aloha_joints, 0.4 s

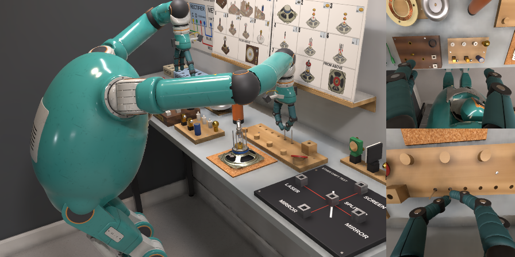R joints 104 67 -73 86 95 -89 -53, 577 -259 887, 0 -1 -100, -9 100 -1, 18, tips 0 -8 145, 12 6 145, -12 49 146. L joints 124 60 -60 121 -63 101 3, 361 90 1043, -1 0 -100, 0 -100 0, 126, tips 0 75 145, 12 -74 147, -12 -74 147. Torso joints 397. Base. Camera -201 -1517 1527, 31 87 -39, 92 -37 -10
[2.166, 1.053, -1.046, 2.105, -1.097, 1.762, 0.055, 1.00, 0.000, 0.075, 0.145, 0.012, -0.074, 0.147, -0.012, -0.074, 0.147, 1.823, 1.174, -1.270, 1.495, 1.651, -1.558, -0.928, 0.14, 0.000, -0.008, 0.145, 0.012, 0.006, 0.145, -0.012, 0.049, 0.146, 0.397, 0.000, 0.000, 0.000]

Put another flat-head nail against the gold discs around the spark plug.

[2.166, 1.053, -1.046, 2.106, -1.096, 1.761, 0.056, 1.00, 0.000, 0.075, 0.145, 0.012, -0.074, 0.147, -0.012, -0.074, 0.147, 1.860, 1.189, -1.246, 1.503, 1.674, -1.612, -0.930, 0.13, 0.000, -0.007, 0.145, 0.012, 0.004, 0.144, -0.012, 0.049, 0.146, 0.397, 0.000, 0.000, 0.000]
